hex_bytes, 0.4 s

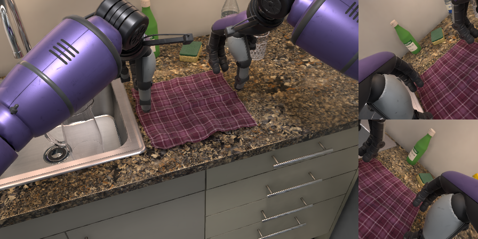R 125 630 891, 1 100 0, -43 0 90, 76, tips 26 31 218, 42 133 219, 11 133 219, -17 70 116, -37 68 104. L -127 629 811, 1 100 0, 17 0 -99, 77, tips 26 -31 218, 41 -133 219, 11 -133 219, -17 -71 115, -38 -68 104. Camera 713, -3 67 74, 100 4 0

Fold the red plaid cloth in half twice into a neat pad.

8247D78CD82B80482B8C28008008008008008008008008008008008008008008008018268D17F18027E38B6800800800800800800800800800800800800800800800
